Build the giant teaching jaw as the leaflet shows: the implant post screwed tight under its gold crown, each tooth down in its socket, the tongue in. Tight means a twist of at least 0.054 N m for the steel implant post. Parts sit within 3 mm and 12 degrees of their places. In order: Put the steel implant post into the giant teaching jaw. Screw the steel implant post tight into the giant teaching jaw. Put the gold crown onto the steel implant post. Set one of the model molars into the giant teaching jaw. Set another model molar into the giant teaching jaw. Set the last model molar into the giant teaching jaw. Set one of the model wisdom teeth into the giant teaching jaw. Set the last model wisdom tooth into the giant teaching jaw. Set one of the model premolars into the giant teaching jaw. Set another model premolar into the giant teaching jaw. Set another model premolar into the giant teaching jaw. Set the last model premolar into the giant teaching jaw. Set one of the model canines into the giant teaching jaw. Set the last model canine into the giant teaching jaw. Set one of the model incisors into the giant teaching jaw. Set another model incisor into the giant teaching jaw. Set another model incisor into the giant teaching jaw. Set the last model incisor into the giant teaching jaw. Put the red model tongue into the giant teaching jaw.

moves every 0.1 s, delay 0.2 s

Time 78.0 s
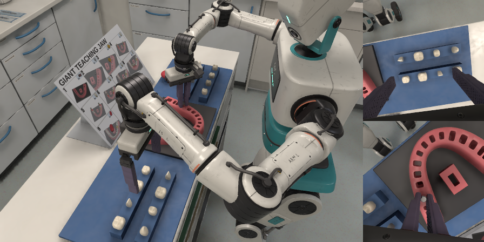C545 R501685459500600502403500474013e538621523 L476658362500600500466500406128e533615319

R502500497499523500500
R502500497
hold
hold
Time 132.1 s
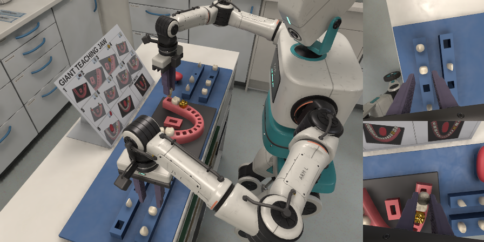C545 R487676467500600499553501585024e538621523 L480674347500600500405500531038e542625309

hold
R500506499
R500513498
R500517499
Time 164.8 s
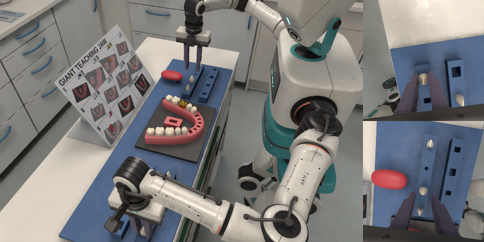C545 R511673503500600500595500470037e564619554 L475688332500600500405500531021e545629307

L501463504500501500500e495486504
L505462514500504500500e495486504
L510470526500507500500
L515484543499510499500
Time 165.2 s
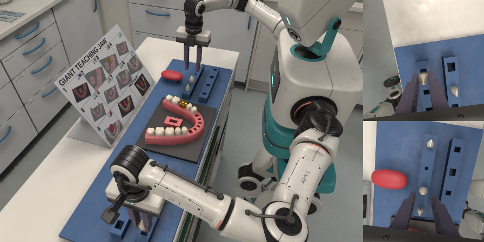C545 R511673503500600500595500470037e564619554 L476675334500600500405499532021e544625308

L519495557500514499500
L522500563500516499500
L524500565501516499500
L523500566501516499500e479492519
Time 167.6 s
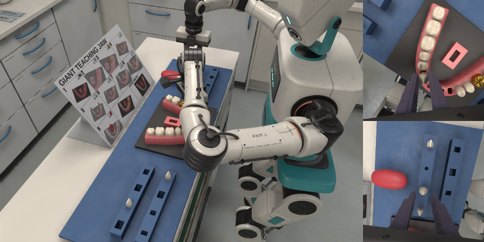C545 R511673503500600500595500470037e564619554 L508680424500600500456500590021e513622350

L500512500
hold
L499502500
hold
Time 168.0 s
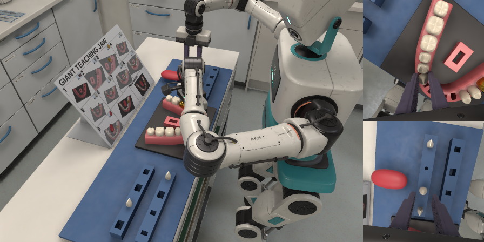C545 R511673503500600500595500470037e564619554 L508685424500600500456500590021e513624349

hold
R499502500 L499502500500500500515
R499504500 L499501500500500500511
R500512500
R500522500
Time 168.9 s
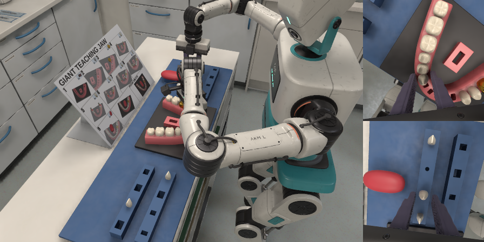C545 R511685502500600500595500469037e564625555 L508685424500600500456500590032e513624350

L499476498500499500500
L498468494500497500500
L494474482500492500500
L488485468500485500500e512492472
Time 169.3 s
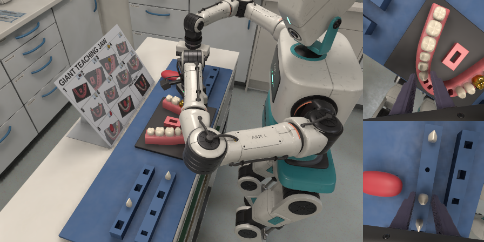C545 R511689503500600500595500469037e564626555 L507676423500600500454500589032e513620349

L482494454500478500500e517498463
R500500500 L478498444500473500500e522503457
L477500439500470499500e525506458
L477500440499470500500e526506462
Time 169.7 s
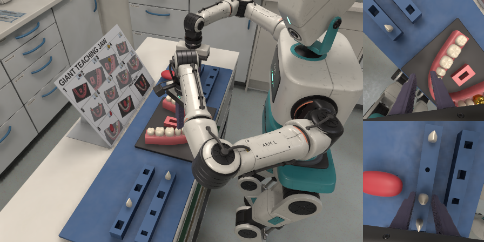C545 R511688503500600500595500469037e564626555 L500671404500600501429499570032e521619333

L479500446499474500500e523504471
L483500455499479500500e519503478
L489500471499486500500
L494500486499493500500
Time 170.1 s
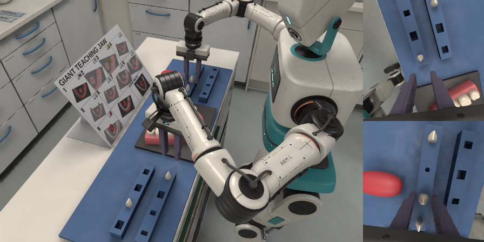C545 R511688503500600500595500470037e564626555 L491671380500600501407500537032e531621319

hold
L499500499
L500500500
hold
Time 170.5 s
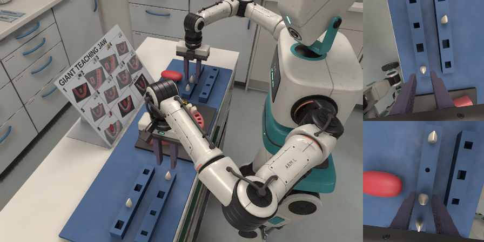C545 R511689503500600500595500469037e564626555 L489671377500600500405500531032e532622318

R500500500500500500463
hold
hold
hold
hold
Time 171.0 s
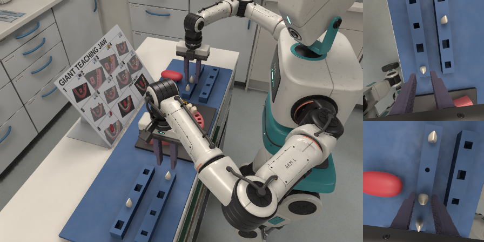C545 R511689503500600500595500469021e564626555 L489671377500600500405500531032e532622318

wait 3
R500495500
R500487500
R500474499
R500464497500499500500e498481496
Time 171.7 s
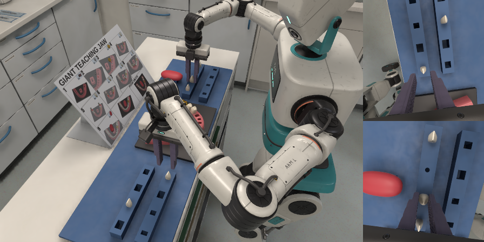C545 R511687503500600500595500469021e564625555 L489671377500600500405500531032e532622318

R500461489500495500500
R502465477500491500500
R503477459500484500500
R504490445500478500500
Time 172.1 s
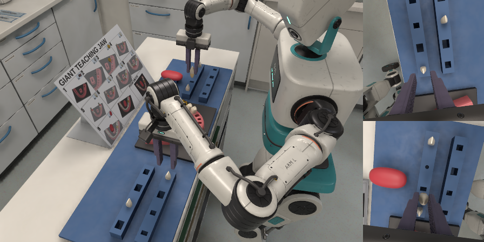C545 R511672499500600500597500474021e561617552 L489671377500600500405500531032e532622318

R504497437500475499500
R504499435500474500500e468493460
R505501435500474500500e470493455
R505501437499475500500e474495454
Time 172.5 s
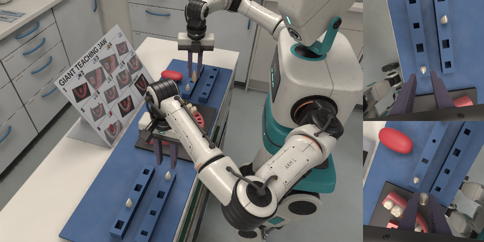C545 R513667475500600501600499508021e547614536 L489671377500600500405500531032e532622318

R503501446499478500500
R502504459499483501500
R502512476499490500500
R501519490499496500500
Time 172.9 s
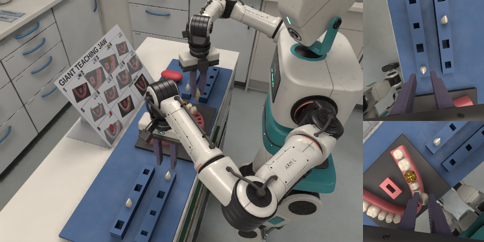C545 R514668449500600501590499543021e537613517 L489671377500600500405500531032e532622318

R500518497
R500512500
R499506501
hold
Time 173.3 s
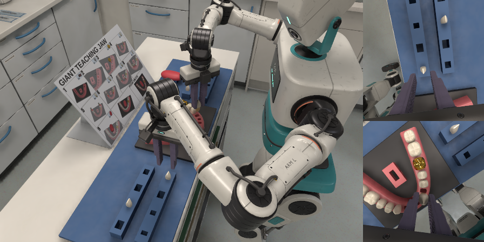C545 R515675444500600500588500548021e536617516 L489671377500600500405500531032e532622318

R500500500 L500500500500499500500
hold
hold
R500506500
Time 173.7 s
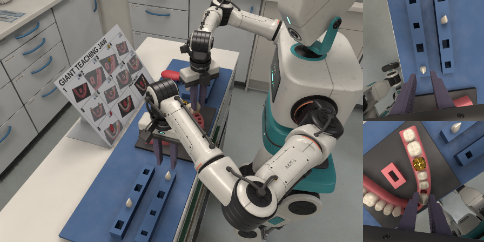C545 R515676445500600500588500548021e536617516 L489671377500600500405500530032e532622318

R500513500
R500517500
R500518500
R500516500
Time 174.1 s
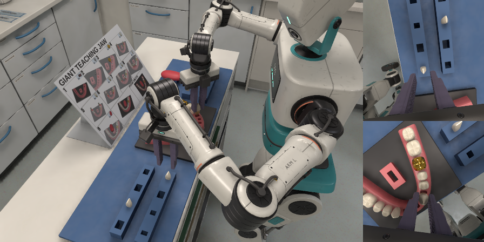C545 R515679445500600500588500548021e535619516 L489671377500600500405500530032e532622318

R500512499
R500506500
hold
hold
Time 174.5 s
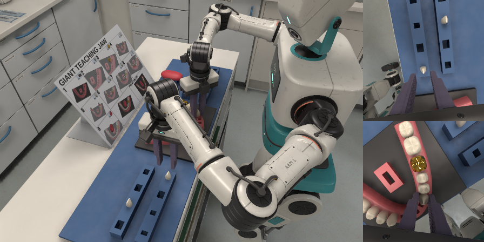C545 R515685445500600500588500548021e535622517 L489671377500600500405500530032e532622318

R500502500500500500515
R499501500500500500511
hold
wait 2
R500499500 L500500500
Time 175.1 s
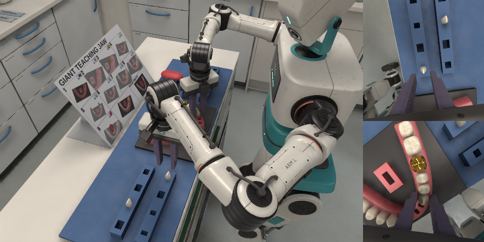C545 R515685445500600500588500548032e535622517 L489671377500600500405500530032e532622318

R501494500e501493500
R500488500
R500479501500501500500
R499473504500503500500
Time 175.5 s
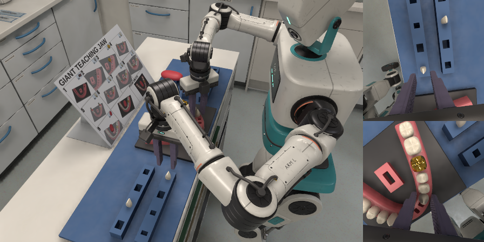C545 R515683445500600500588500548032e536620517 L489671377500600500405500530032e532622318

R497479515500508500500
R494490529500515500500
R491497545500523500500
R489499556500530500500e521499540
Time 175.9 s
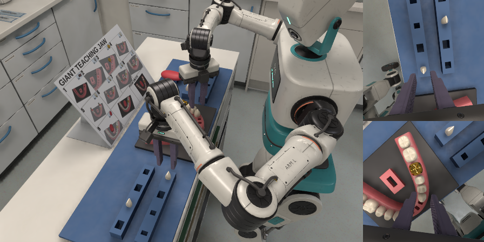C545 R513674451500600500593500536032e538616522 L489671377500600500405500530032e532622318

R488500560500532500500e525499541
R488502559500532500500e525502536
R490509550500527500500
R493518537501520500500
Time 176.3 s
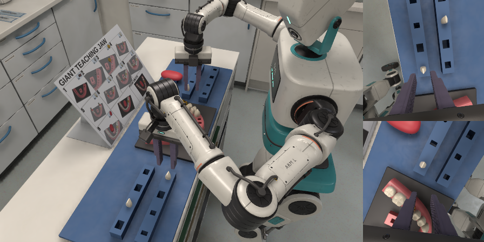C545 R508674477500600499599500490032e549617540 L489671377500600500405500530032e532622318

R496527521501511499500
R498530509500505500500
R499524503
R500514500
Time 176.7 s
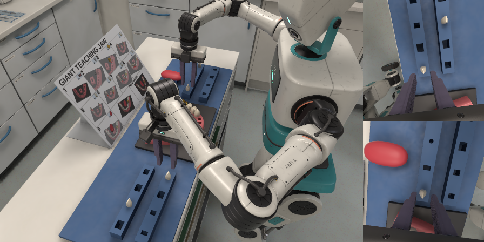C545 R506685488500600499595500469032e553623546 L489671377500600500405500530032e532622318

hold
hold
R500500500
hold
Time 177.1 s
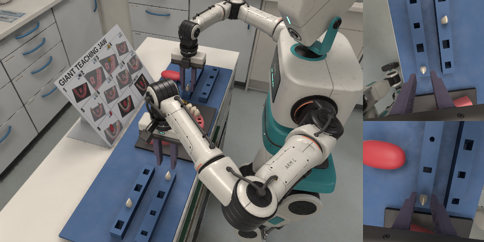C545 R506689488500600500595500469032e554625546 L489671377500600500405500530032e532622318

R500500500500500500468
hold
hold
hold
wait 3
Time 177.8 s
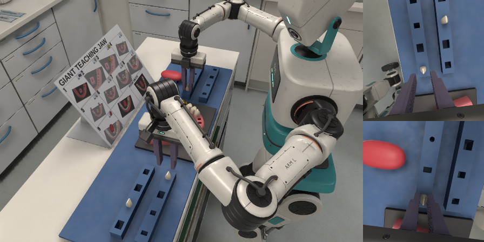C545 R506689488500600500595500469016e554625546 L489671377500600500405500530032e532622318

hold
R500495500
R500488500
R500476499
R500465498e499482496
R502461490501499499500e496477491
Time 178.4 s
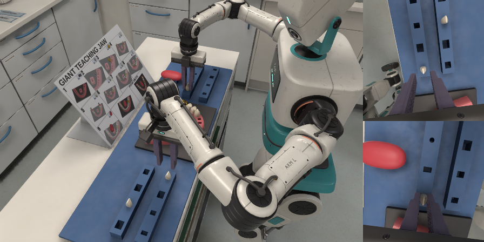C545 R506685488500600500595500469016e554622546 L489671377500600500405500530032e532622318

R504464480501498500500
R507476464500496500500
R510488450500495500500
R512496441500495500500
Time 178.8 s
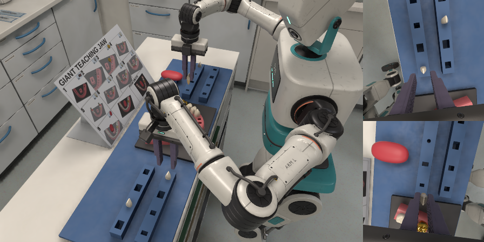C545 R507669481499600500596501472016e550614540 L489671377500600500405500530032e532622318

R513500438499494500500e477493459
R513501438499494500500e480491456
R512501441499494500500
R510502451499495500500
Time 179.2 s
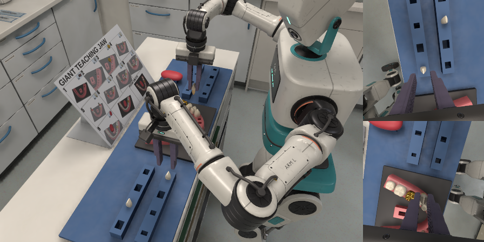C545 R513667455500600501598500480016e539610521 L489671377500600500405500530032e532622318

R508504463499497500500
R504512479499498500500
R501519492
R500518498
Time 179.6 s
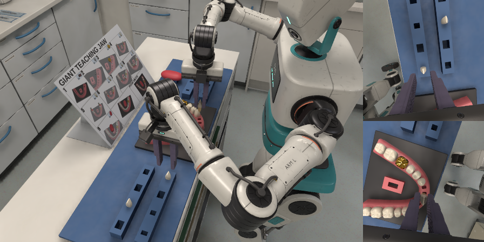C545 R517669436500600500599500486016e535610507 L489671377500600500405500530032e532622318

R500512500
R500505500
hold
hold
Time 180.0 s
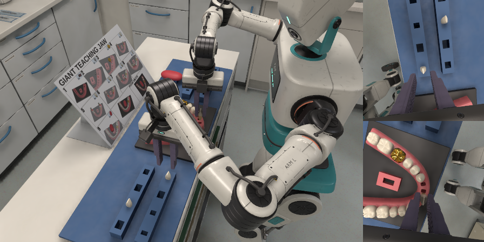C545 R517675435500600500599500487016e534614508 L489671377500600500405500530032e532622318

R500507501
R499513501
R499517500e499505501
R500518500
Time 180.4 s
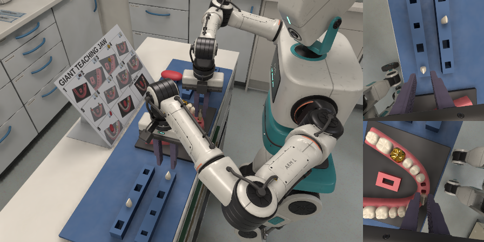C545 R517678435500600500599500487016e534615508 L489671377500600500405500530032e532622318

R500516500
R500512500
R500506500
hold
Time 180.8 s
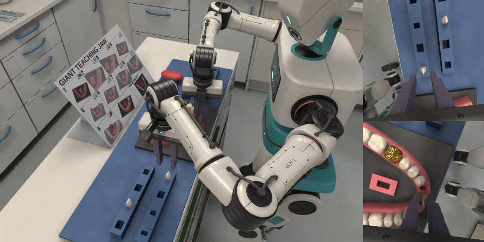C545 R517685435500600500599500487016e533618508 L489671377500600500405500530032e532622318

hold
R500502500500500500515
R500501500500500500511
hold
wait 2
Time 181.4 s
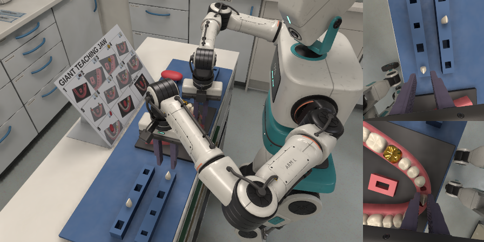C545 R517685435500600500599500487016e533618508 L489671377500600500405500530032e532622318

R500499500
R500494500
R500487500500500500505
R500478502
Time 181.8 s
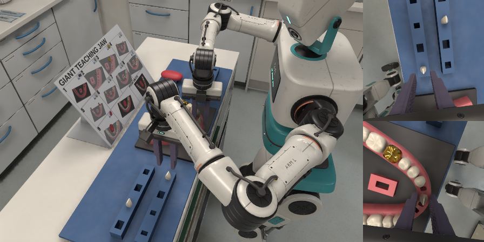C545 R517684435500600500599500487027e534617508 L489671377500600500405500530032e532622318

R500472507
R501480521500501500500
R501491537500502500500
R502498553500503500500e518500547
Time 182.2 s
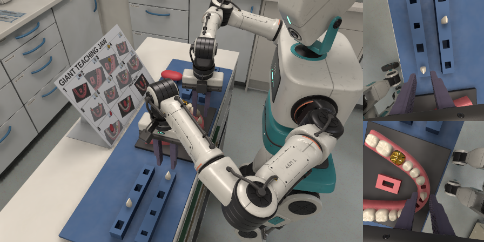C545 R517675439499600500599501486032e535613512 L489671377500600500405500530032e532622318

R502500563500503499500e525501554
R502500568501503499500
R503500569501504500500
R503500569501504500500
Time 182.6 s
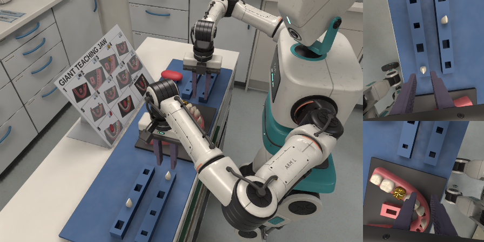C545 R518674465500600499598500482032e546614535 L489671377500600500405500530032e532622318

R502500569501504499500
R502500569501504499500e543507536
R502500568501503499500e543507531
R503500568501503500500e543507526
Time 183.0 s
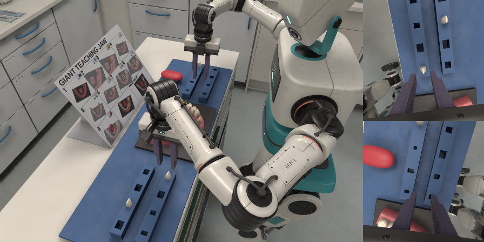C545 R519674496500600499597500476032e565619555 L489672377500600500405500530032e532622318

R503501567501504500500
R502507558501503500500
R501515546501502499500
R500526529501502500500
